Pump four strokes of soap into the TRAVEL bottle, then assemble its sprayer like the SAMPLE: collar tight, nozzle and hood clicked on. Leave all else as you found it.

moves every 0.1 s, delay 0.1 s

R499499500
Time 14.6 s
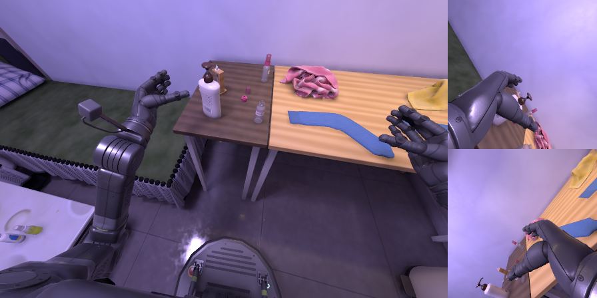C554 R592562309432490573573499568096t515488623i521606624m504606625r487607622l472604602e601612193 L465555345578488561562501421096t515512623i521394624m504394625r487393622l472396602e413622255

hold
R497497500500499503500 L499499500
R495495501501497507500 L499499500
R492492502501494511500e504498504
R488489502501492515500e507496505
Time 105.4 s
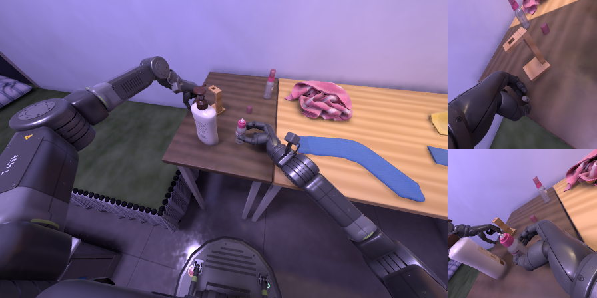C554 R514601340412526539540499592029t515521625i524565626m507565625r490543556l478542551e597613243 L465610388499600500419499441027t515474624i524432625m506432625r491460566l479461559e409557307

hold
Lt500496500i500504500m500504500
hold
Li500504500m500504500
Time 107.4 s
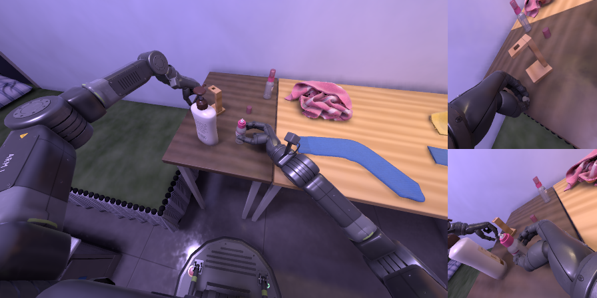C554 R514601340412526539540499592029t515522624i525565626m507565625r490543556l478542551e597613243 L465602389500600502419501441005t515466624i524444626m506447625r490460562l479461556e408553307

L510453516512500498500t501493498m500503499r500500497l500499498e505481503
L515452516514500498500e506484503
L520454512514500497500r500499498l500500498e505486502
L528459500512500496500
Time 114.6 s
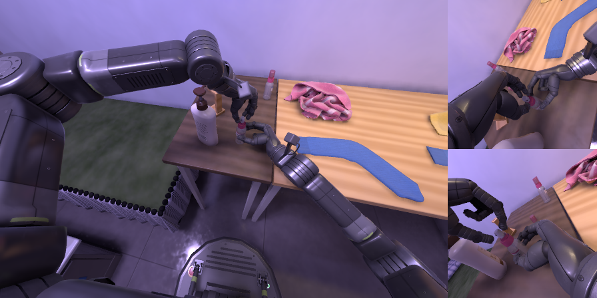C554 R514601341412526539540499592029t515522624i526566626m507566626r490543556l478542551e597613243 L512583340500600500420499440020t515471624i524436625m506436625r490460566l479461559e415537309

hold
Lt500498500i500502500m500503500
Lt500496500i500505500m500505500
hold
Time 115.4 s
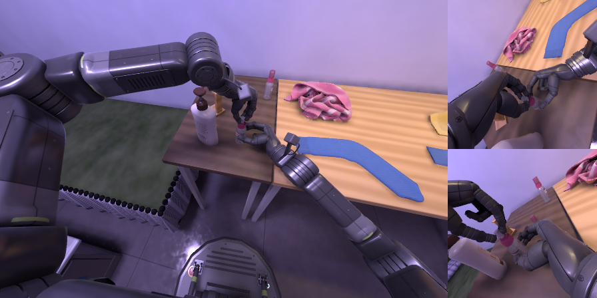C554 R514601341412526539540499592029t515522624i526566626m507566626r490543556l478542551e597613243 L512583340500600500420499440007t515466624i524444626m506444626r490460566l479461559e415537310

Lt500499499i499501499m500501499
Lt500494498i499502499m500502498r500500498l500500499
Lt501490497i499503499m500502498r500500497l501500497
Lt501492498
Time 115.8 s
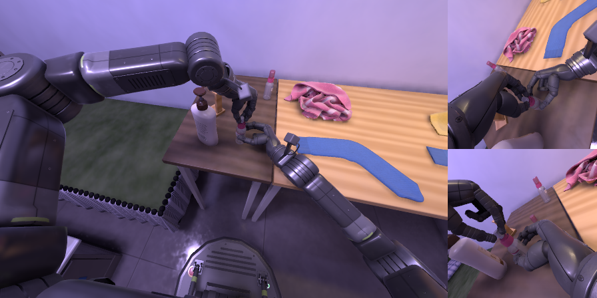C554 R514601341412526539540499592029t515522624i526566626m507566626r490543556l478542551e596613243 L512583340500600500420499440006t515465624i524444626m506445625r490460564l479460558e415537310

L500498499t501492498i499505498m500504498r500500497
L500497500r500500497l500500498
L500497500l500500498
Lm500504499r500500497l500500498
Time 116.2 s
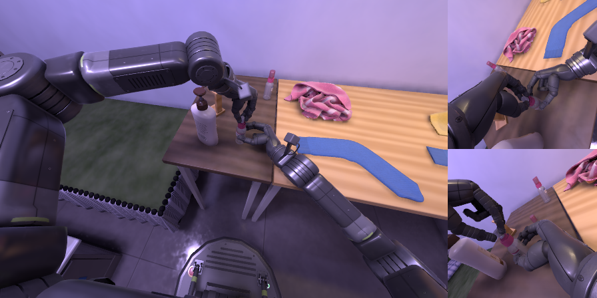C554 R514601341412526539540499592029t515522624i526566626m507566626r490543556l478542551e597613243 L512582340500600500420499440005t515465624i524445625m506445625r490460561l479460555e415537310

Li499504499l500499498
Lr500499497l500499498
L499498499
L499494499r500499498l500499498
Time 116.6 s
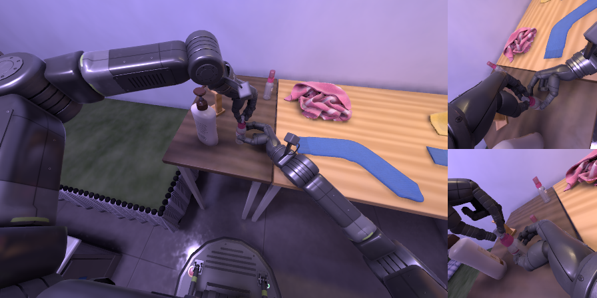C554 R514601341412526539540499592029t515522624i526566626m507566626r490543556l478542551e596613243 L512582340500600500420499440005t516465624i524444626m507445625r490459558l479459553e415536310

L500491499
L500493499
Lr499499499
hold
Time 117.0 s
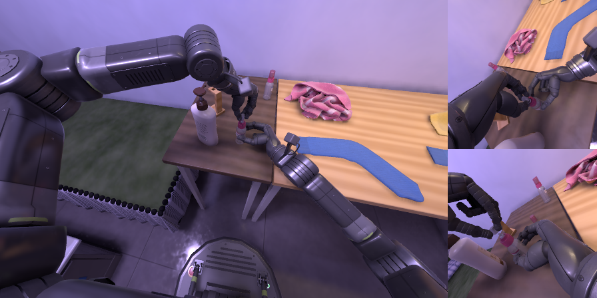C554 R514601341412526539540499592029t515522624i526566626m507566626r490543556l478542551e596613243 L512580340500600500420499441005t516465624i524444626m507445625r490459557l478459551e415536309

hold
L500501500
Rt503532489 L500502501
L500504500
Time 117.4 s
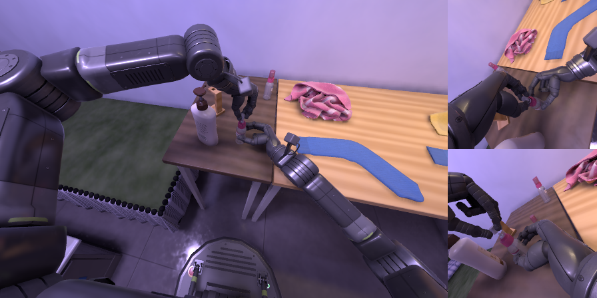C554 R514601341412526539540499592029t516522624i526566626m507566626r490543556l478542551e597613243 L512581341500600500420499440005t516465624i524444626m507445625r490458556l478459551e416536310

L499504500
L499505499
L500504499
L500502499
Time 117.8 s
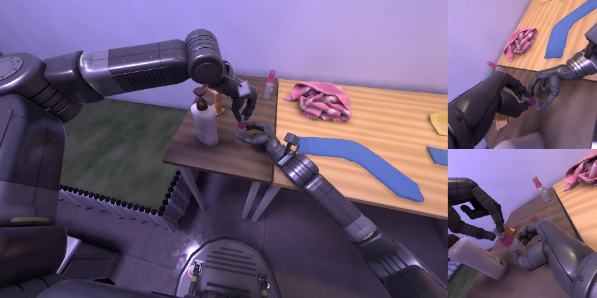C554 R514601341412526539540499592029t516522624i526566626m507566626r490543556l478542551e596613243 L512583341499600500420499440005t516465624i524444626m507445625r490458556l478459551e415537310

hold
hold
hold
hold
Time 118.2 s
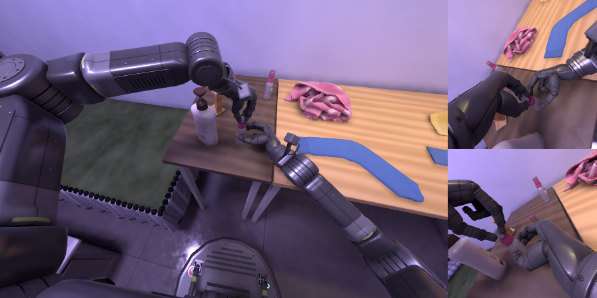C554 R514601341412526539540499592029t516522624i526566626m507566626r490543556l478542551e596613243 L512583341500600500420499440005t516465624i524444626m507445625r490458556l478459551e415537310

L499500499
hold
hold
L500500499
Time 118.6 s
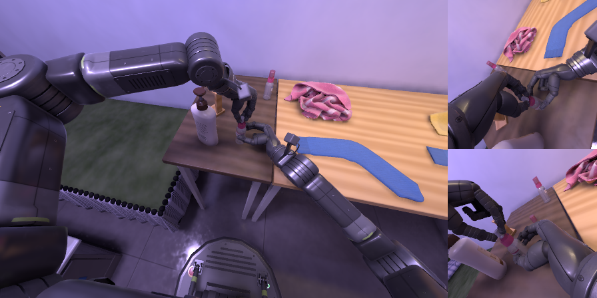C554 R514601341412526539540499592029t516522624i526566626m507566626r490543556l478542551e596613243 L512583341500600500420499440005t516465624i524444626m507445625r490458556l478459551e415537310

hold
Lt500494499i499503499m499503499r500499499
Lt500498500i500501500m500501500r500499500
L499499499t500501500i500499500m500499500r500501500
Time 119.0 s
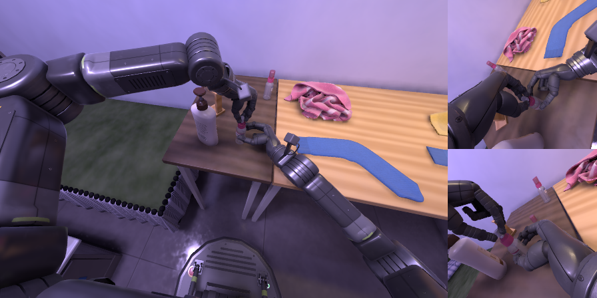C554 R514601341412526539540499592029t516522624i526566626m507566626r490543556l478542551e596613243 L512583341500600500420499440006t515465624i524444626m506445626r490458556l478459551e415537310

L499498499i500499500m501498500r500501500
L500497499t500502500i500498500m500498500
L500492499t500503500i500497500m500498500
L501487500t500506500i500493500m500493500r500500501l500501501
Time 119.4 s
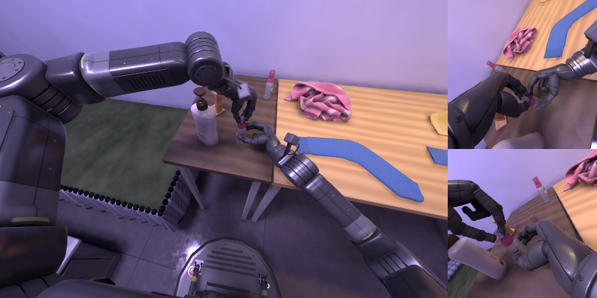C554 R514601341412526539540499592029t516522624i526566626m507566626r490543556l478542551e596613243 L512582340499600499420499440010t515467624i524442626m507443626r490459556l478459551e415537309

L503487502498500501500t500504500m500493500r500501504l501502503
L506491505495500502500t500501500r500499505l501502505e513491503
L509494507493500503500r500501506e519493505
L510497508492500503500
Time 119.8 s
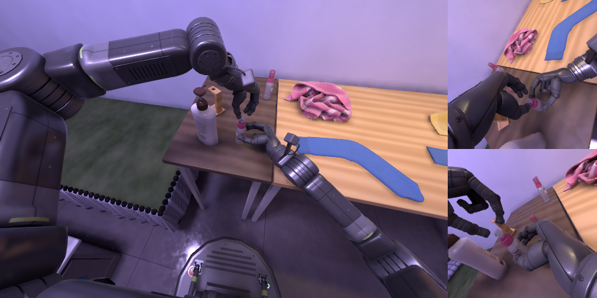C554 R514601341412526539540499592029t516522624i526566626m507566626r490543556l478542551e597613243 L514578342497600494420495441020t515471624i524436626m507436626r490459561l479461555e420533311

L508503505494500502500i500500499r500502503l500500502
L504509502497500501500r500500502
L501512501499500501500r500500502l500500502
Rt501532489i496480493 L500513500
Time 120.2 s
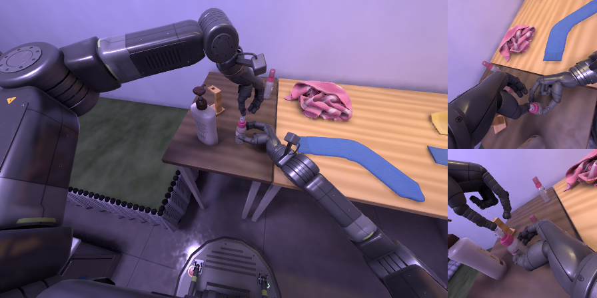C554 R514601341412526539540499591029t516523624i526566626m507566626r490543556l478542551e596613243 L517579344495599487420488441020t515471624i524436625m507435626r490460565l479461557e425535312

L499518499l500500502
L498521499t500499500
L498522499
hold
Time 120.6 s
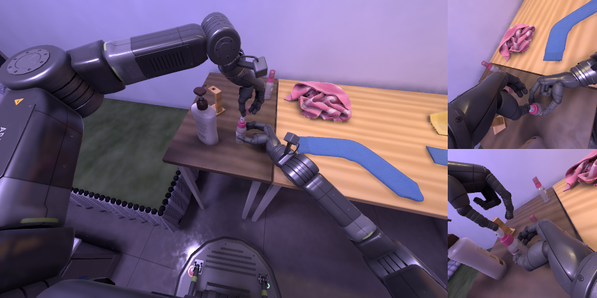C554 R515601341412526539541499591029t516523624i526566626m507566626r490543556l478542551e597613244 L517580345494599487420488441022t514473624i524436625m507435626r490460566l478461560e426536313

Lt501497501
Lt502496501
hold
L497525499t502495500
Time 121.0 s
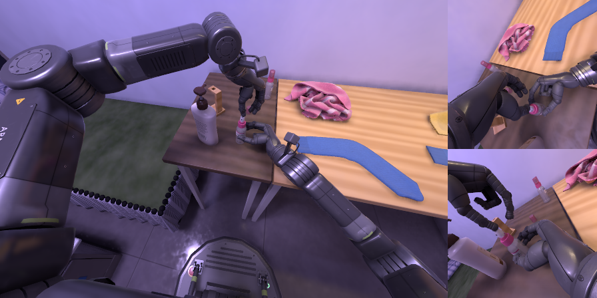C554 R514601341412526539541499591029t516523624i526566626m507566626r490543556l478542551e597613244 L517580345494599487420487441022t514473624i524436625m507435626r490460566l478461560e427535313

L497529499t502495500
Lt502494500
R500501502500500500500 L500501502i500499500
Lt503495500
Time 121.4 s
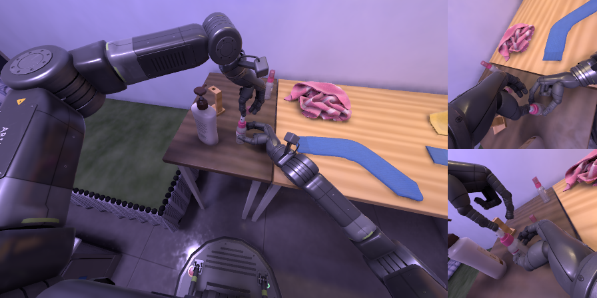C554 R515601341412526539541499591029t517522624i526566626m507566625r490543556l478542551e597613244 L517580345492599485420485442020t514471624i524436625m507435626r490460566l478461560e428535313

R500500501 Lt502497500
Lt500501500
Lt499502500
L498499498t499503500
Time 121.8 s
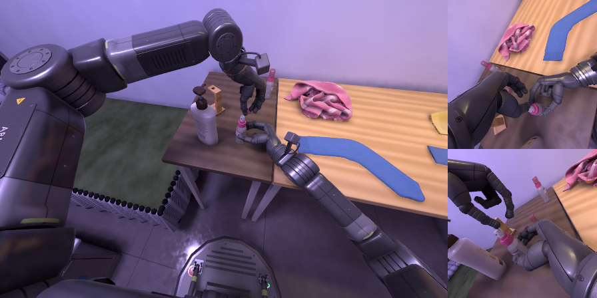C554 R514601341412526539541499591029t517522624i526566626m507566625r490543556l478542551e597613244 L517580345493599486420487441019t516469624i524435625m507435626r490460566l478461560e427535313

L496492496502500498500
L494488493504500497500t499503500
L491491491506500496500
L490498491507500497500
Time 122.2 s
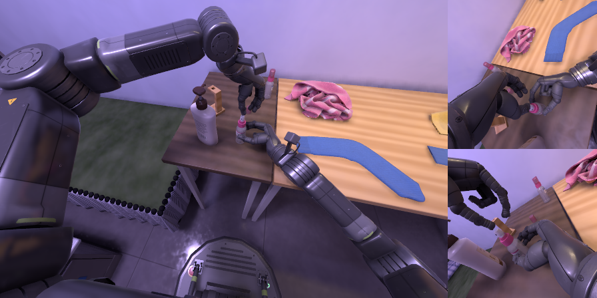C554 R514601341412526539540499591029t517522624i526566626m507566625r490543556l478542551e596613243 L516577343496599490420491441021t515472624i524435625m507435626r490460566l478461560e421534311

L490501492508500497500
L493503493506501498500e486499495
L496508495503501499500
L499510498
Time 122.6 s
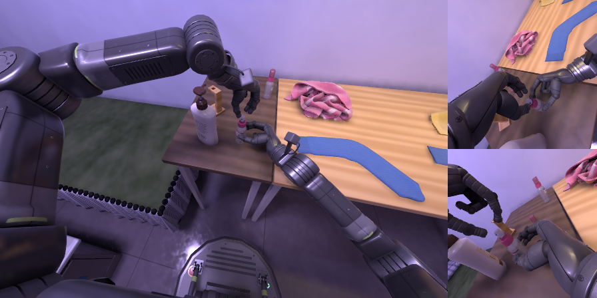C554 R515601341412526539541499591029t517522624i526566626m507566625r490543556l478542551e597613244 L512578340500600500419500441022t515472624i524435625m507435626r490460566l478461560e415535309

L499512499
L500509500
hold
L500500499
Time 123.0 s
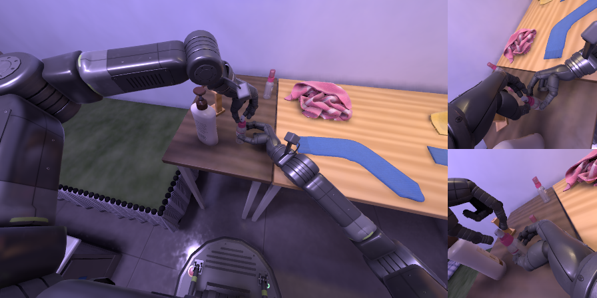C554 R514601341412526539541499591029t517522624i526566626m507566625r490543556l478542551e597613243 L512582340500600501419501441022t515472624i524435625m507435626r490460566l478461560e415537309

Rt499532489
hold
Lt500495500i500504500m500506499
hold
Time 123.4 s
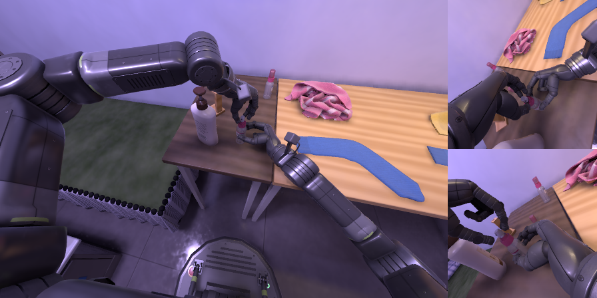C554 R514601341412526539541499591028t516522624i526566626m507566625r490543556l478542551e597613244 L512582340500600501419501441022t515472624i524435625m507436626r490460566l478461560e415537309

Li500504500m500506499
Lt500496500i500504500m500505500
Lt500496500i500504500m500499500
Lt500496500i500504500m500499500
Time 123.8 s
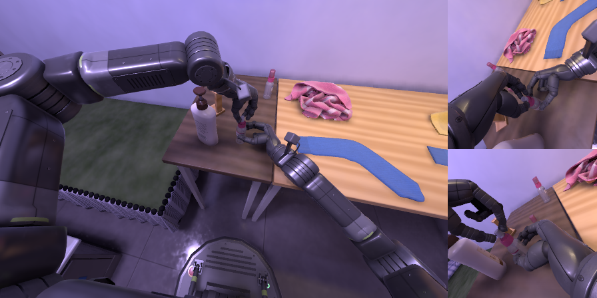C554 R514601341412526539540499591028t516522624i526566626m507566625r490543556l478542551e597613244 L512582340500600501419501441009t515466624i524441625m507442626r490460566l478461560e415537309

Lt500501500i500504500
Li500504500
Li499505500
hold
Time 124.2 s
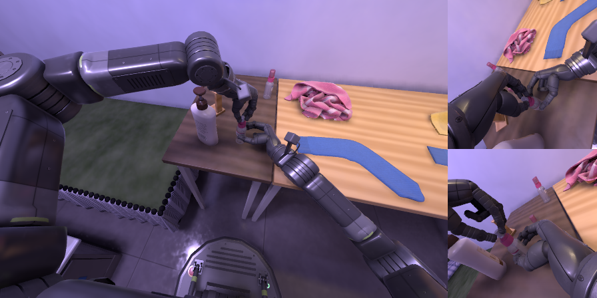C554 R514601341412526539540499591028t516522624i526566626m507566625r490543556l478542551e597613244 L512582340500600500419501441009t515467624i524445626m507440625r490460566l478461560e415537309

Lt500495499i499501499m500502499l501500499
Lr500499498l501500498
L499499499t501495499i500501499m500503499r500500497l501500497
L499497499i499503499r500500497
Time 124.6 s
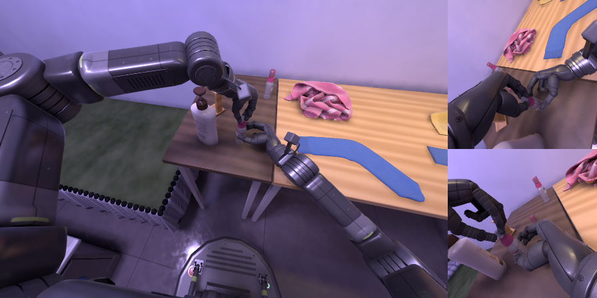C554 R514601341412526539540499591028t516522624i526566626m507566625r490543556l478542551e596613244 L512582340500600500419501441007t515465624i524445625m507441625r490460564l479461558e415537309

L500496499t501495499r500500497l500500498
Lm499503499l500500498
Lt500494499i499504499r500499498l500499498
Lt500493498m499504498r500499498l500499498
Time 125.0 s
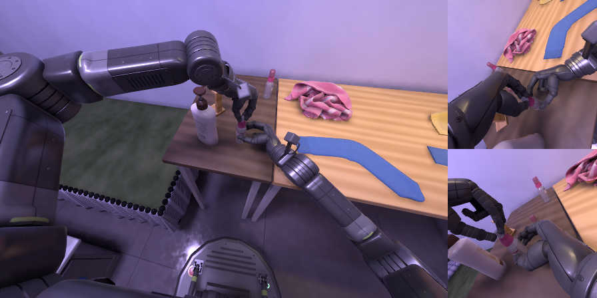C554 R514601341412526539540499591028t516522624i526566626m507566625r490543556l478542551e596613244 L512582340500600500419500441006t515464624i523445625m506441625r490460561l479461555e415537309

Li499505498r500499497l500499498
Lt500496499i500503499m500502499r500500499l500500499
L499497500t501500500i500500499m500500501r500501501l500501501
Lt500501500i500498500m500499500r500500502
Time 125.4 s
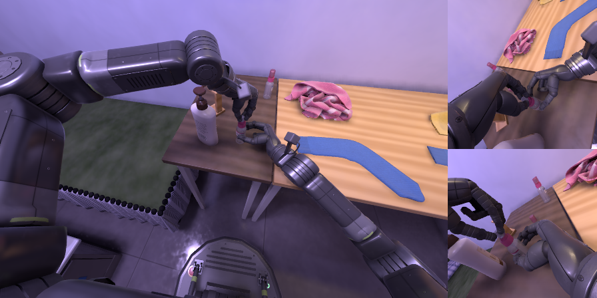C554 R514601341412526539540499591028t516522624i526566626m507566625r490543556l478542551e596613244 L512582340500600500419501441006t515464625i524445625m506441625r490460559l478460554e415536309

L500497499t500502500i500498500m500498500r500500501
L500493500500499500500t500503500i500497501m500497500
L499483501501499499500t500503500i500497500m500496500
L499479505503496498500t500507500i500490500m500492500r500500502l500500502
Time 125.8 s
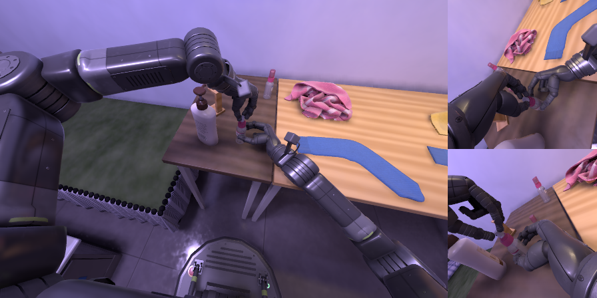C554 R514601341412526539540500591028t516522624i526566626m507566625r490543556l478542551e596613244 L512578341501600501420501441012t515467625i524442626m506438625r490460560l478461555e415535309

L498484514505491495500t500512500i500486500m500488500l501500503
L497491521507487493500t500511500i500487500l501500504
L496495523509485493500r500500502l500500502e496498498
L498498523509485493500l500500502
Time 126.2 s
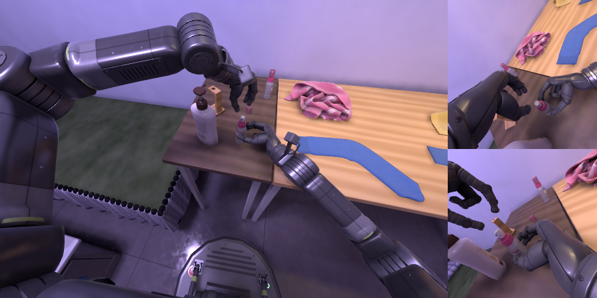C554 R514601341412526539540499591028t516522624i526566626m507566625r490543556l478542551e597613244 L511573349509599512432515428036t515479625i524428625m506427625r490460563l479461558e413534308

L499499523507485493500r500500502
L501502522505484494500r500500502
L503504521504483496500
L505507520501482498500
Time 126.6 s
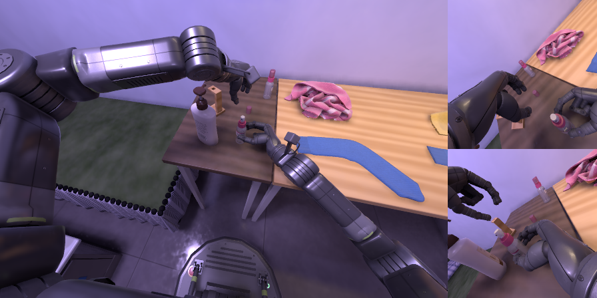C554 R514601341412526539541499591028t516522624i526566626m507566625r490543556l478542551e597613244 L512574360513597523453526416038t515480625i524427625m506426625r491460565l479461560e417536310

L506508519499481498500
L507510517498482499500
L507512516497482499500e529501507
L508512515495482500500
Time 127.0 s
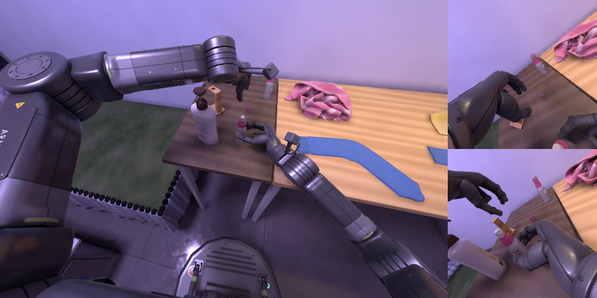C554 R514601341412526539541500591028t516522624i526566626m507566625r490543556l478542551e596613244 L514578367509597523475524406038t515480625i524427625m506426625r491460565l479461560e428538313

L509512514494483500500
L509513513494483500500
L509514513494483500500
L509514513493483500500
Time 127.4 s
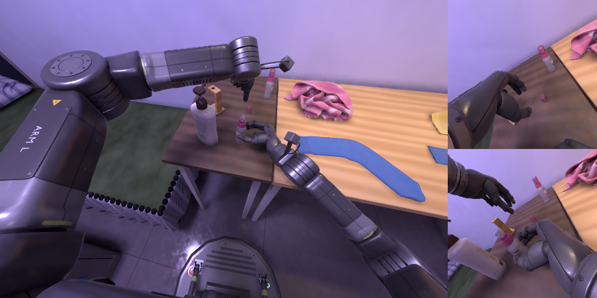C554 R514601341412526539541500591028t516522624i526566626m507566625r490543556l478542551e596613243 L518584373504599515501515401038t515480625i524427625m506426625r491460565l479461560e443540315

L509514513493483501500
L509515513493484501500
L509519513493484500500
L506521510495486500500
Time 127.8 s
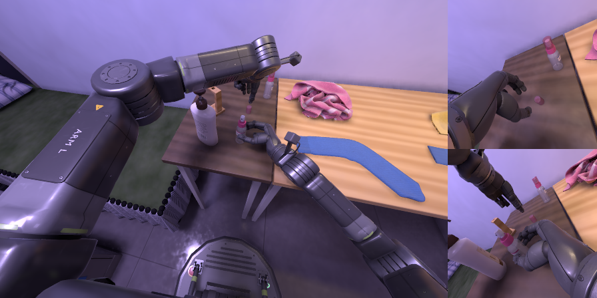C554 R514601341412526539541500591028t516522624i526566626m507566625r490543556l478542551e596613243 L522591379501600505526504404038t515480625i524427625m506426625r491460565l479461560e461544313

L503523505498492500500
L500518502500497500500
L498509501
L499501500500500500500
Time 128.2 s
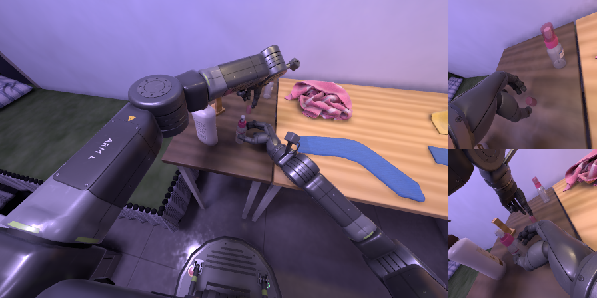C555 R514601341412526539541500591028t516522624i526566626m507566625r490543556l478542551e596613243 L524600381501600501536500407038t515480625i524427625m506426625r491460565l479461560e467549311

hold
hold
L499505499e501500499
L498512499
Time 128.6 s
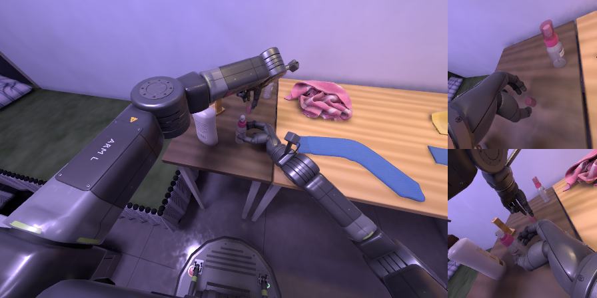C554 R514601341412526539541500591028t516522624i526566626m507566625r490543556l478542551e596613243 L524601381501600501536500407038t515480625i524427625m506426625r491460565l479461560e467549311

L499514498
L499513498
Rt501532489i495479492 L499507499
hold
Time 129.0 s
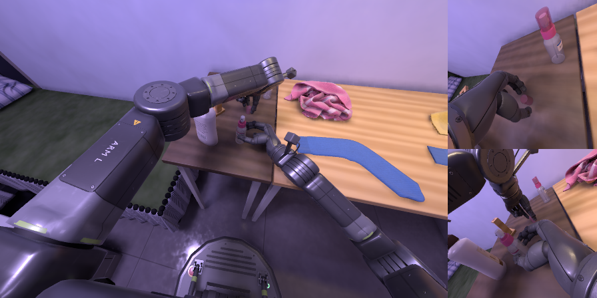C554 R514601341412526539540500591028t516522624i525566626m507566625r490543556l478542551e596613243 L524607381500600501536500407038t515480625i524427625m506426625r491460565l479461560e468552311

hold
hold
hold
hold
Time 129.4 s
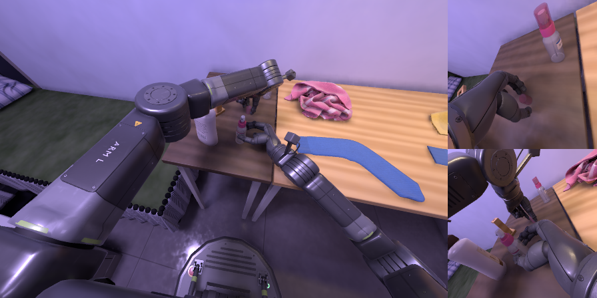C554 R514601341412526539540499591029t516522624i524566626m507566625r490543556l478542551e596613243 L524607381501600501536500407038t515480625i524427625m506426625r491460565l479461560e468552311

L498498500
hold
L499498499
hold
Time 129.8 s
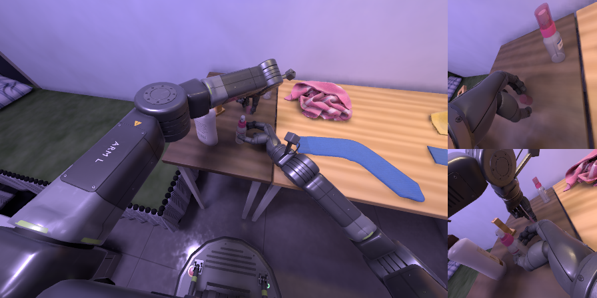C554 R514601341412526539540499591029t516522624i524566626m507566625r490543556l478542551e596613243 L524607381501600501536500407038t515480625i524427625m506426625r491460565l479461560e467552311

hold
Rt500532490i497479493 Lt500497500i500503500m501503500
Lt500494500i500505500m501505500
Li500505500m500505500
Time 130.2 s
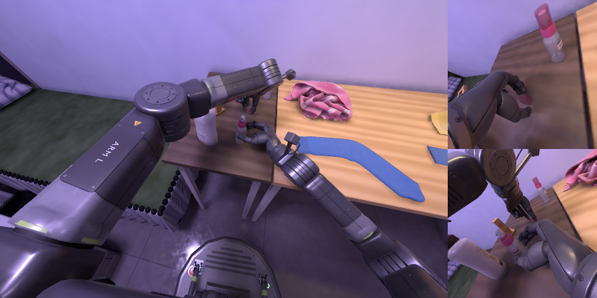C554 R514601341412526539540499591029t516522624i524566626m507566625r490543556l478542551e596613243 L524607381501600501536500407035t515478625i524428625m506428625r491460565l479461560e467552311

Lt500495500i500505500m500505500
Lt500495500i500505500m500505500
Lt500495500i500505500m500505500
Lt500495500i500505500m500505500
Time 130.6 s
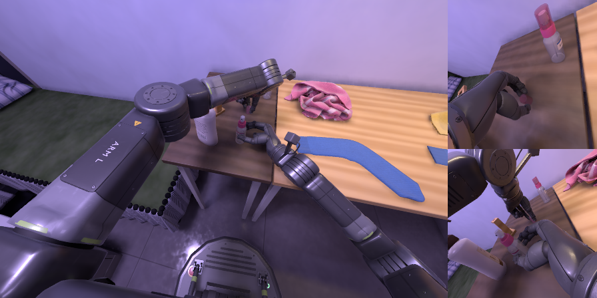C554 R514601341412526539540499591029t516522625i525566626m507566625r490543556l478542551e596613243 L524607381501600501536500407022t515472625i524435625m507435625r491460565l479461560e467552311

Lt500496500i500505500m500505500
Lt500501500i500501500m500506500
Lt500495498i500502499m500502499
Lt501490497i499503499m500502498r500500498l500500498
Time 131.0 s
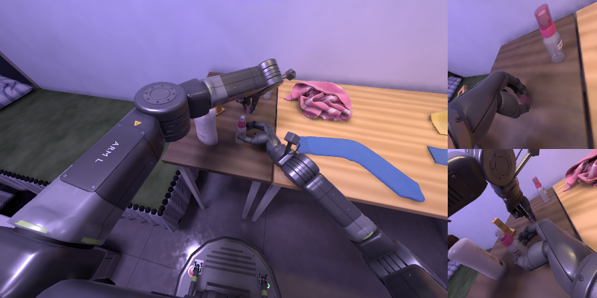C554 R514601341412526539540499591029t516522625i525566626m507566625r490543556l478542551e596613243 L524607381501600501536500407018t515471625i524438626m507439626r491460565l479461560e467552311

Lt501487497i499504499r500500497
L499497499t501491498l501500497
L499490499i499505498m499504498r500500497
L498481499500501500500m499505498r499500497l501499498
